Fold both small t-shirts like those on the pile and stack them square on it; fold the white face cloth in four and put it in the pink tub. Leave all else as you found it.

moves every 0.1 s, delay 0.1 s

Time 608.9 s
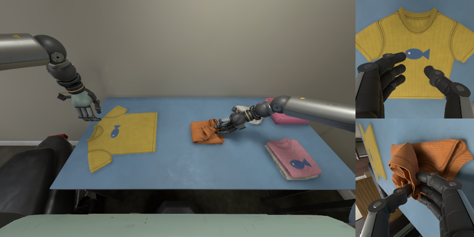C549 R553632352423564500564577500007t500487645i523512646m500513647r477511646e629547283 L395606353500600499500501600032t500526645i523476647m500476647r477476646e375513284 E500549

R502497499t500495500i500505500m500505500r500505500
R502496498t500499500i500501500m500502500r500502500
R502496498t500496500i500504500m500504500r500505500
R502496499t500494500i500506500m500506500r500507500
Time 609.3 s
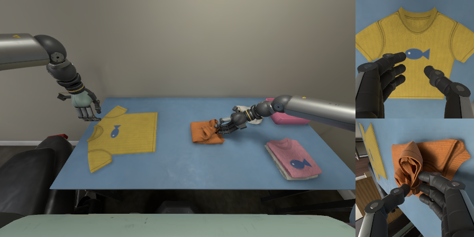C549 R554631352423564500564577500015t500483645i523515646m500515647r477515646e630547282 L395606353500600499500501600032t500526645i523476647m500476647r477476646e375513284 E500549

R504495499500500499500t500491500i500510500m500510500r500510500
R506494499500500498500t500490500i500511500m500511500r500510500
R509493499500500497500t500492500
R511492499500500497500
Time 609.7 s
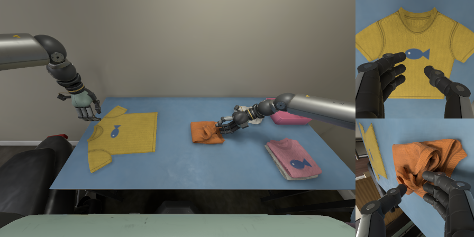C549 R556629352424565500565576500030t500475645i523524646m500524647r477524646e630545282 L395606353500600499500501600032t500526645i523476647m500476647r477476646e375513284 E500549

R512491499500499497500r500502500
R512490499500499497500
R512490499500500497500
R512491499500500497500
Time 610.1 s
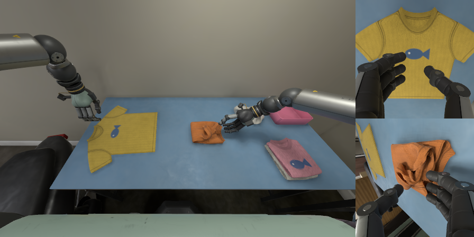C549 R561626352427568500568573500040t500471645i523528646m500528647r477528646e631543280 L395606353500600499500501600032t500526645i523476647m500476647r477476646e375513284 E500549

R510493499500500497500
R507495499500500497500
R503496499
hold
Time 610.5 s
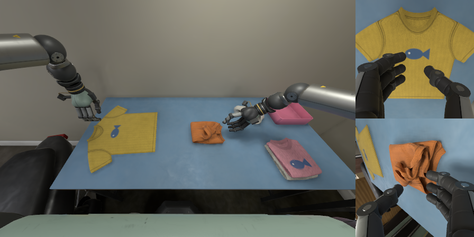C549 R566623352430572500572570500040t500470645i523528646m500528647r477528646e631540279 L395606353500600499500501600032t500526645i523476647m500476647r477476646e375513284 E500549

R500499499
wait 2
R498494499500500496500
R496489499500500492500
R493483500500500491500
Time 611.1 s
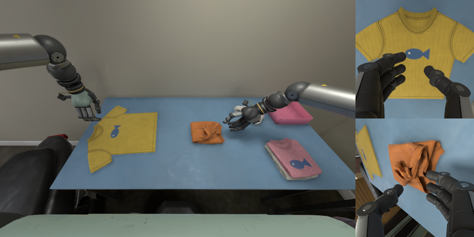C549 R566622352432573500573568500040t500470645i523528646m500528647r477528646e631539279 L395606353500600499500501600032t500526645i523476647m500476647r477476646e375513284 E500549

R492481500500500491500
R491480500500500491500
R491481499500500490500
R490485499500499490500
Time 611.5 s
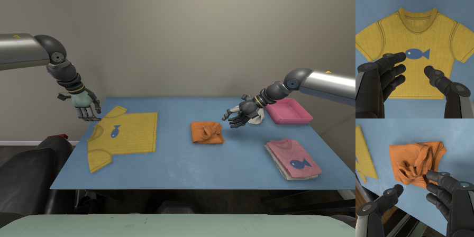C549 R563615352443582500582557500040t500470645i523528646m500528647r477528646e629533281 L395606353500600499500501600032t500526645i523476647m500476647r477476646e375513284 E500549

R488489500500499491500i500499500m500499500
R485494500500500491500
R483499500500500490500t500501500r500499500
R478501499500500490500
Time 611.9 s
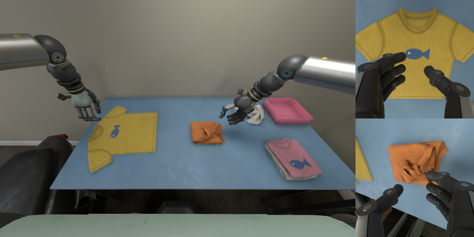C549 R559610353456590500590544500039t500470645i523528646m500528647r477528646e624527285 L395606353500600499500501600032t500526645i523476647m500476647r477476646e375513284 E500549

R473502500500500489500i500499500m500499500
R470503500500500489500
R467503499500500490500t500501500m500499500r500499500
R465504499500500490500
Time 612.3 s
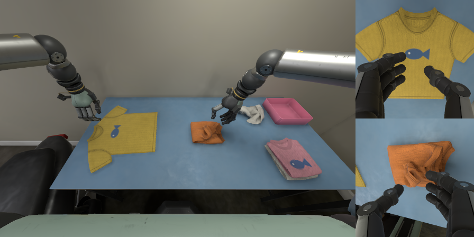C549 R548612353471596500596529500038t500471645i523527646m500527647r477527646e614522295 L395606353500600499500501600032t500526645i523476647m500476647r477476646e375513284 E500549

R466505500500500490500i500499500m500499500
R465505500500500490500t500501500
R467504499500500490500i500499500m500499500r500499500
R470504499500500490500
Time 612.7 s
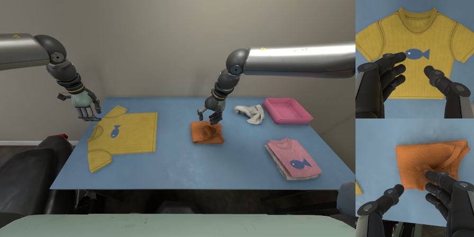C549 R533614353486599500599514500037t500472645i523526646m500526647r477526646e598519306 L395606353500600499500501600032t500526645i523476647m500476647r477476646e375513284 E500549

R474504499500500490500t500501500i500499500m500499500
R479503499500500490500
R484501499501500490500
R492500499501500494500
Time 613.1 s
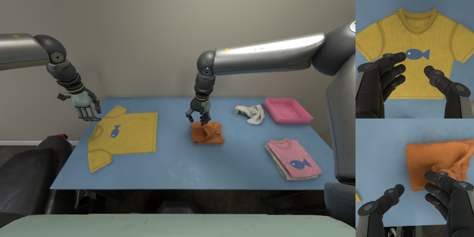C549 R522616353502600499600498500035t500473645i523525646m500525647r477526646e579517314 L395606353500600499500501600032t500526645i523476647m500476647r477476646e376513284 E500549

hold
R502499499500500500500
hold
R501500500
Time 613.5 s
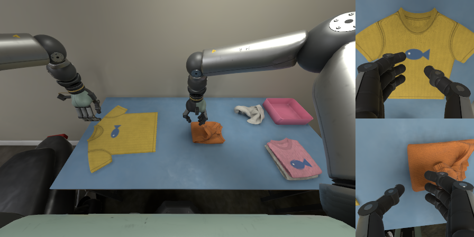C549 R520616353507600500600493500034t500473645i523525646m500525647r477526646e573516315 L395606353500600499500501600032t500526645i523476647m500476647r477476646e376513284 E500549

R501503499
R502506499500499500500
R503510498
R504512498500499500500
